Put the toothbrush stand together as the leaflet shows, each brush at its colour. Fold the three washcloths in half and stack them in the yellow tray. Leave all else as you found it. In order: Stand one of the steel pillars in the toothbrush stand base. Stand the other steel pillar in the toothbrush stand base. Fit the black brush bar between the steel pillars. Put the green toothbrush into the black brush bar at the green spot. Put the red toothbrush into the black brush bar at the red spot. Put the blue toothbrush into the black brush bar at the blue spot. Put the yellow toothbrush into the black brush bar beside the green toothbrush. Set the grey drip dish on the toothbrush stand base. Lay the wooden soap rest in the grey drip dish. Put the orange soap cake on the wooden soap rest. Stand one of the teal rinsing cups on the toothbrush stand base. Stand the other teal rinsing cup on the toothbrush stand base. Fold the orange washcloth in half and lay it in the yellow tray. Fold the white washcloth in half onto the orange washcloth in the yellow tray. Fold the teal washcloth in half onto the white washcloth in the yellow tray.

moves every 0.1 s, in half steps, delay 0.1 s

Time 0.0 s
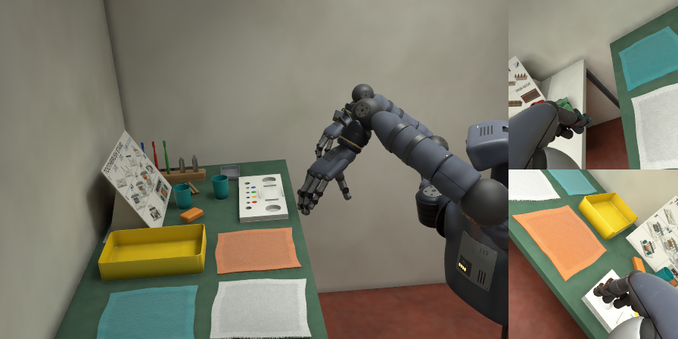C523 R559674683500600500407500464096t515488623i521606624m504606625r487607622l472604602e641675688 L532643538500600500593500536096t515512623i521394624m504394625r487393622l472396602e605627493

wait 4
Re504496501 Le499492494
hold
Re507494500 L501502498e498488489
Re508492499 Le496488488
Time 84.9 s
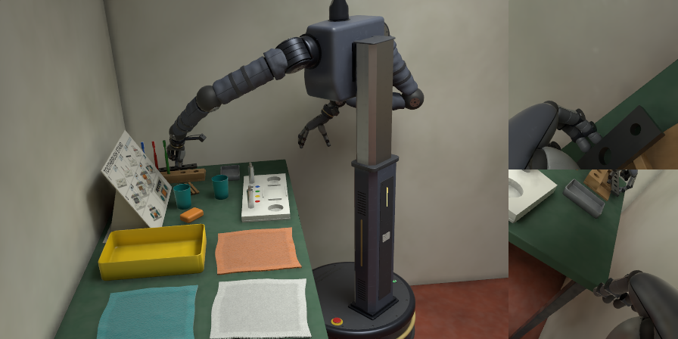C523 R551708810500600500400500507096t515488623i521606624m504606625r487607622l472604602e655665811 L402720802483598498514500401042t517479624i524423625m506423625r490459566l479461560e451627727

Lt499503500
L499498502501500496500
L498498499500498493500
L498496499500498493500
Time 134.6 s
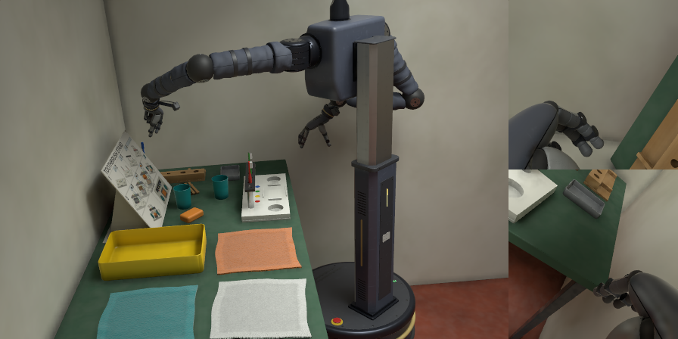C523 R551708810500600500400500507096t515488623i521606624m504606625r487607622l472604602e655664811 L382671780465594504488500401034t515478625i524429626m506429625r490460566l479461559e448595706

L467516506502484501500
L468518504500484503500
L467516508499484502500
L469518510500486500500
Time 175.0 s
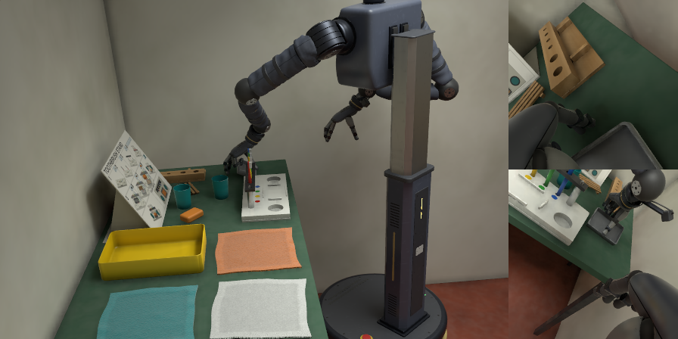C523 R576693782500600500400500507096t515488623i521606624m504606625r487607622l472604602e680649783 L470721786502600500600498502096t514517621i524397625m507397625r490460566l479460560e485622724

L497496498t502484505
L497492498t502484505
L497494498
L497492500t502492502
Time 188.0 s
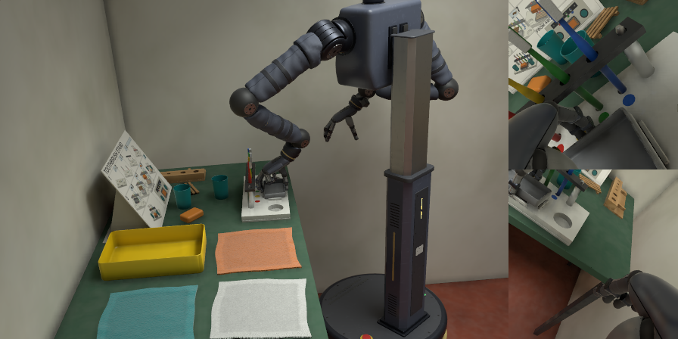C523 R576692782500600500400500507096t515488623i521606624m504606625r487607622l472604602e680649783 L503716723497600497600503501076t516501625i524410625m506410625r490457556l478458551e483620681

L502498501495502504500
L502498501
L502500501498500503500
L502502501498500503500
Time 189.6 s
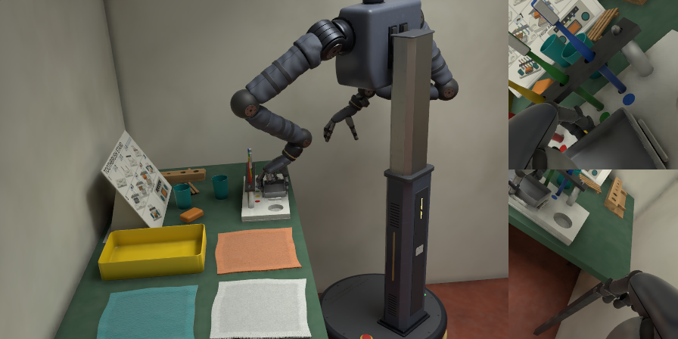C523 R576692782500600500400500507096t515488623i521606624m504606625r487607622l472604602e680649783 L503716723495600494600505500076t515501625i524410625m506410625r490457556l478458551e484622683

Lt500492501i500504500m500503500
Lt500497500i500501500m500501500
Lt500501500i500499500m500499500
Lt500502500i500498500m500498500
Lt500503500i500497500m500497500
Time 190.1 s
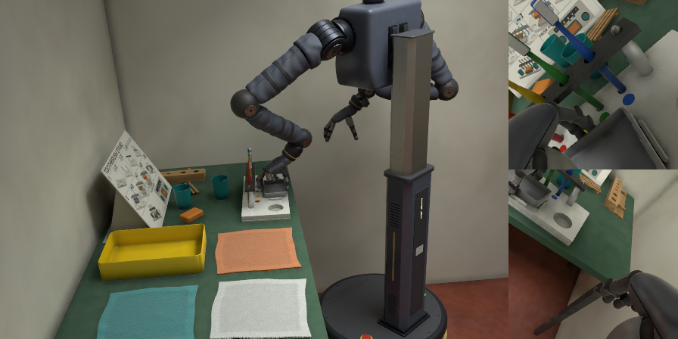C523 R576692782500600500400500507096t515488623i521606624m504606625r487607622l472604602e680649783 L503716723495600494600505500078t515502624i524409625m506409625r490457556l478458551e484622683

Lt500505500i500496500m500496500
hold
Lt500503500
Lt500499500i500496500m500496500r500501502l500501501
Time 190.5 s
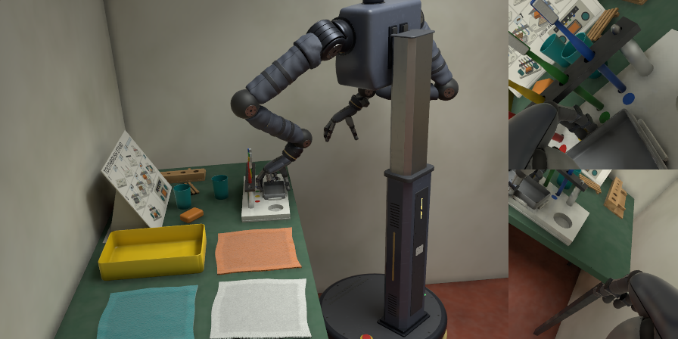C523 R576692782500600500400500507096t515488623i521606624m504606625r487607622l472604602e680649783 L503716723495600494600505500088t515508624i524405625m506405625r490457556l478458551e484622683

Lt500497500m500497500r500504503l501503503
Lr500501505l500502504
Lr500500504
Lr500500503l500500502
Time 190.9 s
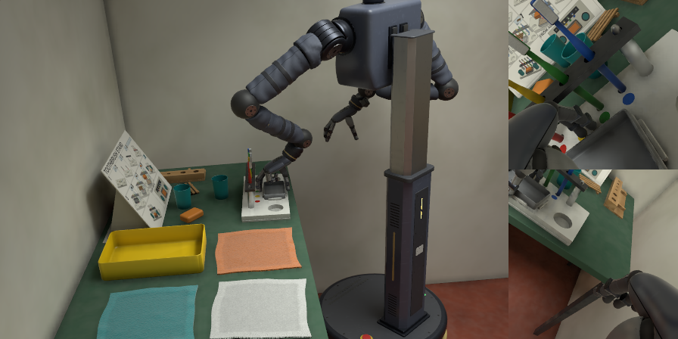C523 R576692782500600500400500507096t515488623i521606624m504606625r487607622l472604602e680649783 L503716723494600494600506500089t515506624i524401625m506402625r490459560l478460555e484622683

Lt500498500r500500502l501500502
L500494500r500500502
L500486500r500500502l501500502
L500484500
L503484500t500501500e493492503
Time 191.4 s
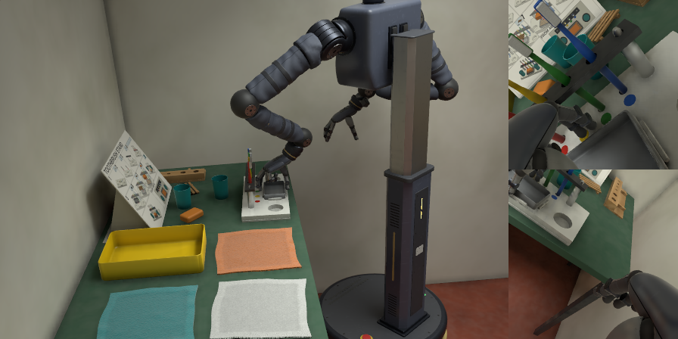C523 R576692782500600500400500507096t515488623i521606624m504606625r487607622l472604602e680649783 L503715723494600494600506500087t515504624i524401625m506402625r490459563l479460557e484621683

L503484500
L504484505
L507486527502500497500r500500501l500500501
L514484549507500493500r500500502
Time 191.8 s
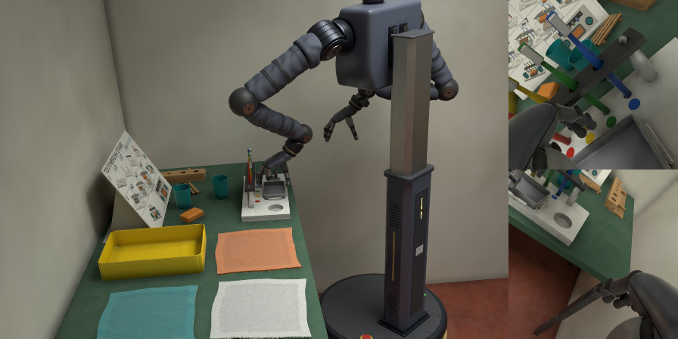C523 R576692782500600500400500507096t515488623i521606624m504606625r487607622l472604602e680649783 L504711723494600494600506500088t515505624i524401625m506402625r490459564l479460557e483620683

L518482562509500491500l500500501
L515484565507500493500l500500501
L509488570505500496500e499510546
L499492573503498500500r500501501e499510556
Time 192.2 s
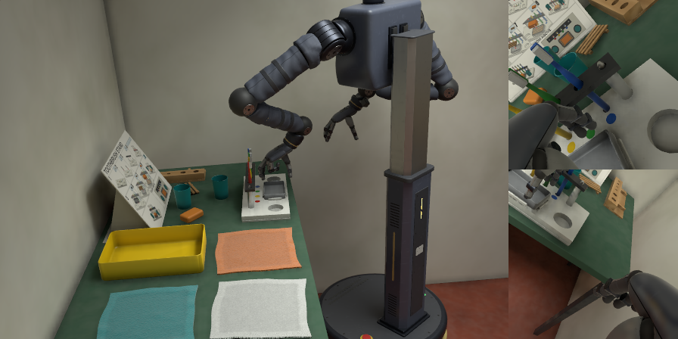C523 R576692782500600500400500507096t515488623i521606624m504606625r487607622l472604602e680649783 L507708736500600499600500501088t515505624i524401625m506402625r490459565l479460559e482621688

L494494577
L496496578500498500500
L496494578500498500500
L495494575500498500500
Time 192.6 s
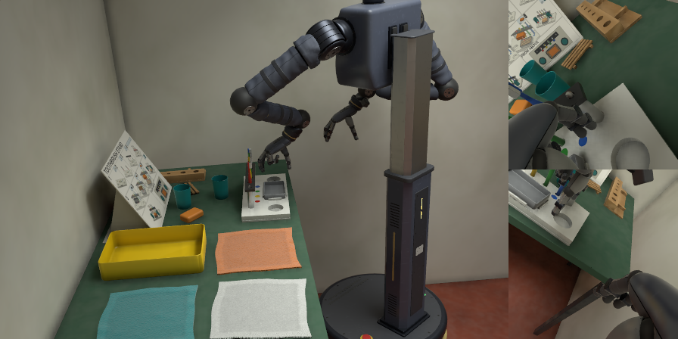C523 R576693782500600500400500507096t515488623i521606624m504606625r487607622l472604602e680649783 L506707752500600500600500502088t515505624i524401625m506402625r490460566l479460559e483624700

L495494575500498500500e509506560
L491494575500498500500
L468492563500496500500
L439492548500492500500
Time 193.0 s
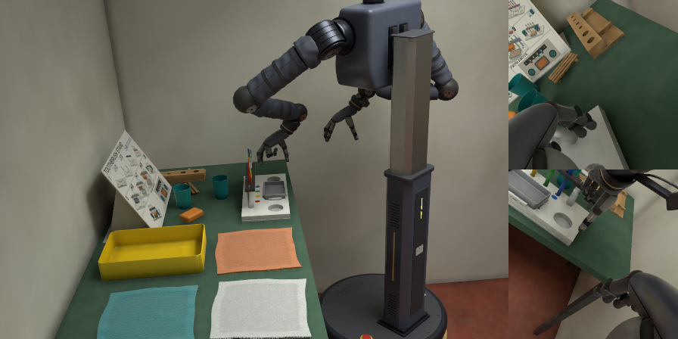C523 R576692782500600500400500507096t515488623i521606624m504606625r487607622l472604602e680649783 L504705771500600500600500504088t515505624i524401625m506402625r490460566l479460559e485625713

L426492538500492500500e487478511
L425492537502492501500e488476514
L426492538502492501500e491480516
L426492535500492500500
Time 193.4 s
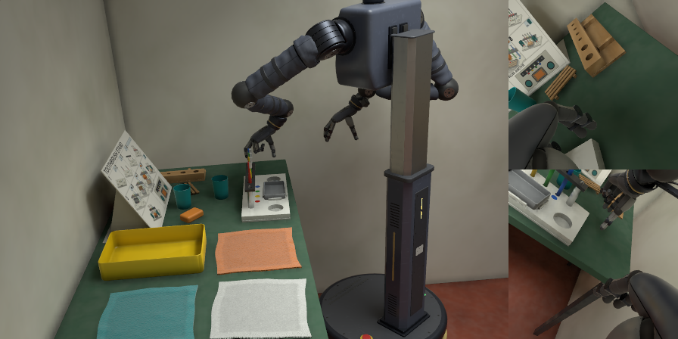C523 R575692782500600500400500507096t515488623i521606624m504606625r487607622l472604602e680649783 L488704779500600500599500510088t515505624i524401625m506402625r490460566l479460559e483621716

L419494511500492500500
L411500483500490500500
L406502470502488501500
L406502467502486501500e485480477
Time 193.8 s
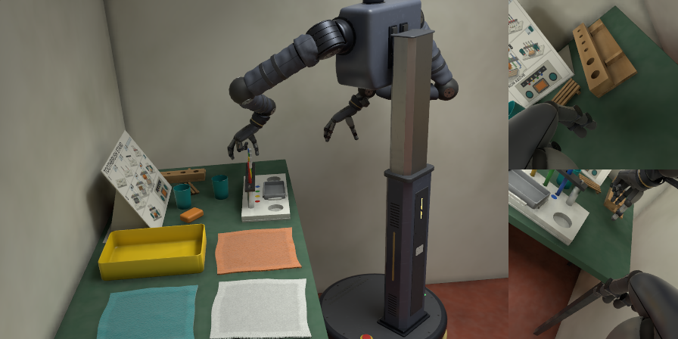C523 R576693782500600500400500507096t515488623i521606624m504606625r487607622l472604602e680649783 L470703780500600500598500517088t515505624i524401625m506402625r490460566l479460559e480618713

L407502468500486500500
L406500473500488500500
L408500471500488500500
L410502471500488500500
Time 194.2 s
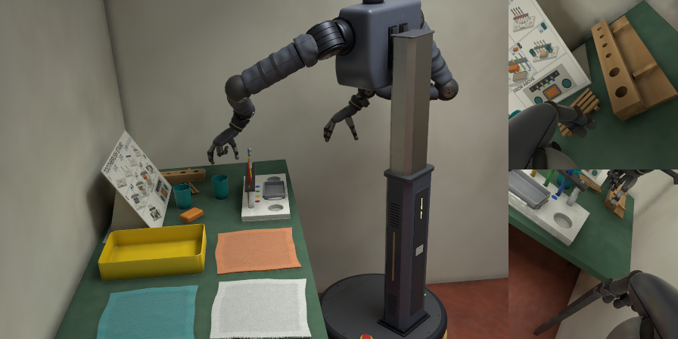C523 R576692782500600500400500507096t515488623i521606624m504606625r487607622l472604602e680649783 L450703774501600500596499527088t515505624i524401625m506402625r490460566l479460559e478615710

L426506467500490503500
L444510465500492503500e497496493
L452512464500492500500e497496493
L454512465500492500500e499500494
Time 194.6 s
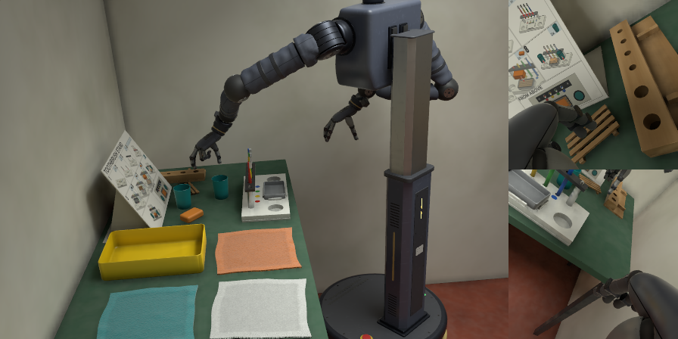C523 R575692782500600500400500507096t515488623i521606624m504606625r487607622l472604602e680649783 L434705766500600500594500534088t515505624i524401625m506402625r490460566l479460559e478614708

L455514463500492500500e501502496
L454514465500492500500
L452514464499492502500
L456514466499494502500
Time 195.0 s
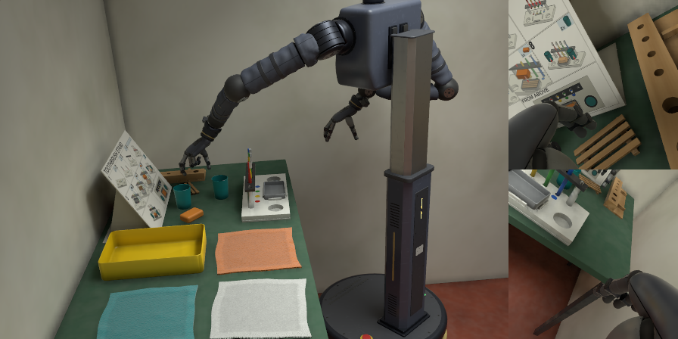C523 R576692782500600500400500507096t515488623i521606624m504606625r487607622l472604602e680649783 L425708759501600500592499539088t515505624i524401625m506402625r490460566l479460559e478615708

L467516477500496500500
L482520487
L489524492
L489524492
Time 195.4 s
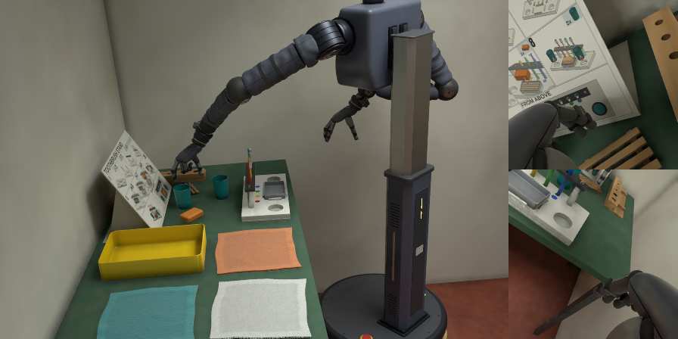C523 R576692782500600500400500507096t515488623i521606624m504606625r487607622l472604602e680649783 L418712753501600500591499542088t515505624i524401625m506402625r490460566l479460559e480618710

L491514496
L496504499
hold
hold
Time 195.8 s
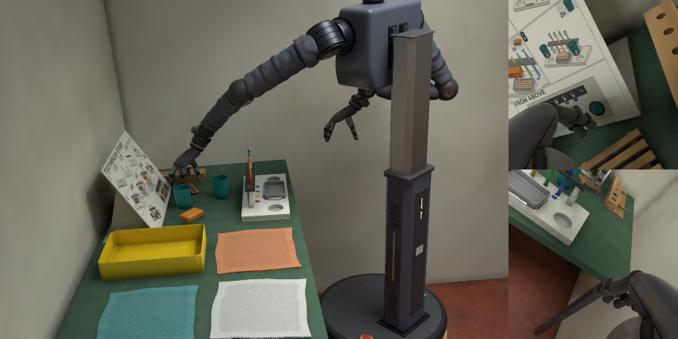C523 R576692782500600500400500507096t515488623i521606624m504606625r487607622l472604602e680649783 L416715753500600500591500542088t515505624i524401625m506402625r490460566l479460559e481620712

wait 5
L501508498t500496500i500504500m500503500
L501516498t500494500i500506500m500505500
L500518500i500506500m500505500
L500518500t500496500i500504500m500505500
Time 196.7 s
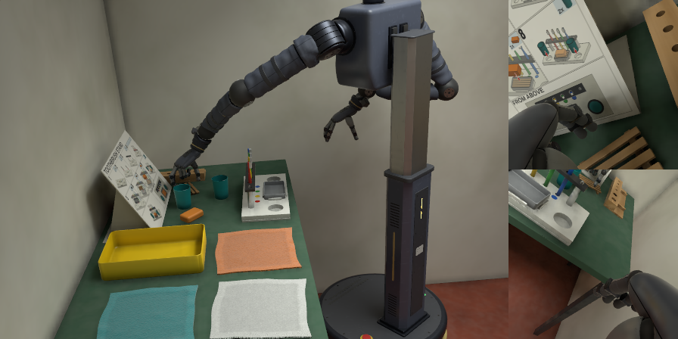C523 R576692782500600500400500507096t515488623i521606624m504606625r487607622l472604602e680649783 L417716753500600500591500542081t515501624i524405625m506404625r490460566l479460559e482621713

L502518501t500495501i500503501m500502500r500500499
L501518498t500498500i500501500m500502500
L500514500
L500512500
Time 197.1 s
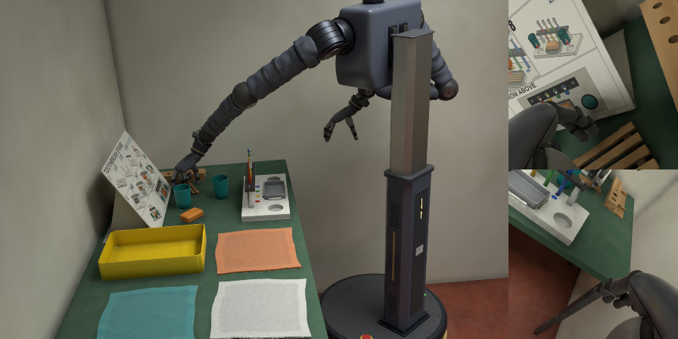C523 R576692782500600500400500507096t515488623i521606624m504606625r487607622l472604602e680649783 L417720753501600500591500542072t515496625i524409626m506409625r490460566l479460559e484624716

L500512500t500501500
L501512498
hold
hold
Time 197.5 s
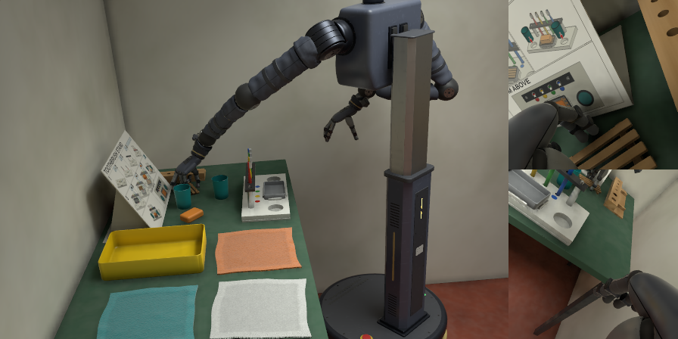C523 R576692782500600500400500507096t515488623i521606624m504606625r487607622l472604602e680649783 L417723752501600500591500542073t515497624i524409625m506409625r490460566l479460559e486626719

hold
L499500502
L499502502
hold
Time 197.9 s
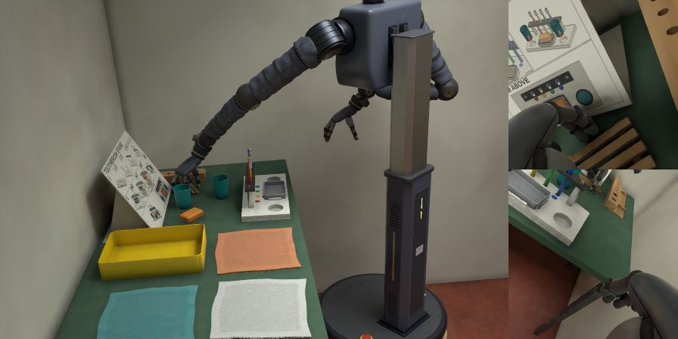C523 R576692782500600500400500507096t515488623i521606624m504606625r487607622l472604602e680649783 L417724753500600500591500542073t515497624i524409625m506409625r490460566l479460559e487626720

hold
L500500500
hold
Lt500496500i500505500m500504500
Li500506500m500505500
Lt500496500i500506500m500505500
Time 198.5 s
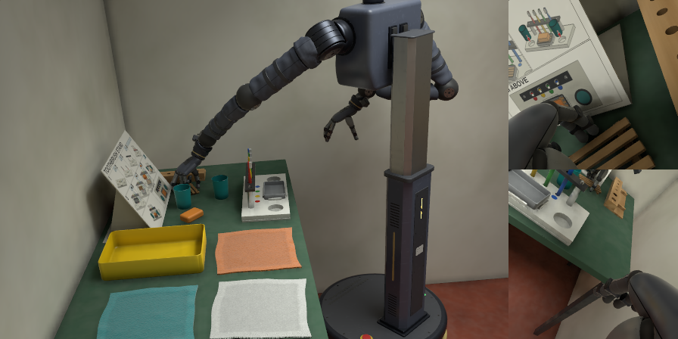C523 R576692782500600500400500507096t515488623i521606624m504606625r487607622l472604602e680649783 L416724753500600500591500542071t515497625i524410625m506410625r490460566l479460559e487626720

Lt500496500i500506500m500505500
Lt500496500i500506500m500505500
Lt500496500i500505500m500505500
Lt500496500i500505500m500505500
